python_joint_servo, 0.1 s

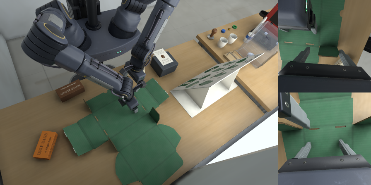R joints 5 61 24 97 -48 36 -45, 460 -20 17, -3 25 -97, 99 11 0, 90. L joints -16 47 8 118 -46 26 -19, 366 33 52, 1 -13 -99, -99 -11 0, 94. Torso joints 509. Base. Camera 766 -284 817, -37 37 -85, 51 85 15
right.servo_j([0.081, 1.073, 0.424, 1.699, -0.844, 0.633, -0.794])
right.gripper.move(0.090)
left.servo_j([-0.271, 0.828, 0.137, 2.066, -0.802, 0.445, -0.336])
left.gripper.move(0.094)
torso.move(0.509)
base.move(0.000, 0.000, 0.000)

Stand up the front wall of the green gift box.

right.servo_j([0.081, 1.087, 0.414, 1.694, -0.852, 0.622, -0.791])
left.servo_j([-0.231, 0.816, 0.176, 2.026, -0.772, 0.502, -0.392])
torso.move(0.508)
